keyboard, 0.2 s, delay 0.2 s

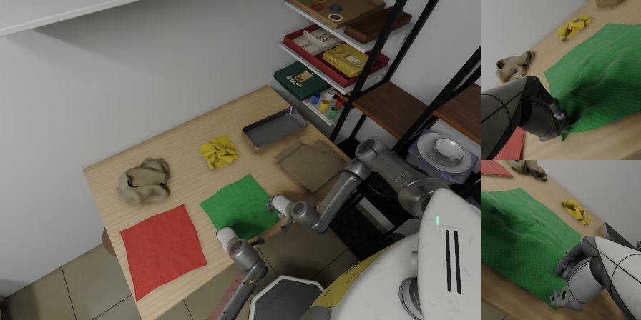R 170 1070 438, -1 100 3, -58 -3 82, 31, tips 14 25 134, 25 73 136, 6 72 136, -11 74 131. L -29 1068 310, -1 100 0, 58 1 -81, 0, tips 17 -42 134, 25 -50 134, 9 -55 137, -11 -52 132. Base. Camera 1087, 1 83 56, 100 -2 0

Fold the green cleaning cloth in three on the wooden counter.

R> x17 thumb 0 4 0 index 0 -4 0 middle 0 -4 0 ring 0 -3 0
